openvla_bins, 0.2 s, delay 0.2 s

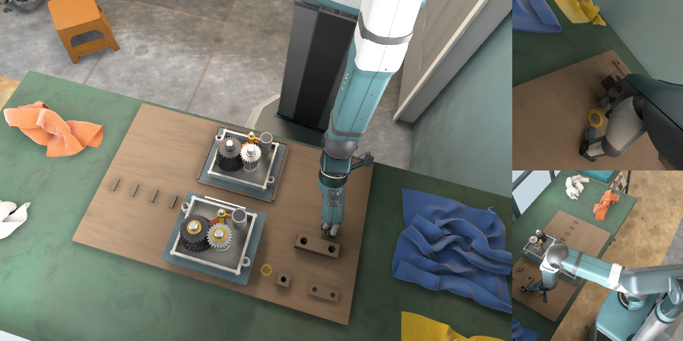R 186 125 873, -3 40 91, -6 91 -41, 24, tips 16 20 106, 17 74 107, 6 44 74. Base. Camera 858, 3 -40 -92

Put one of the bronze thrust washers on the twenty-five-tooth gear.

128 128 128 128 128 128 46 128 128 128 129 128 128 128 128 128 128 128 128
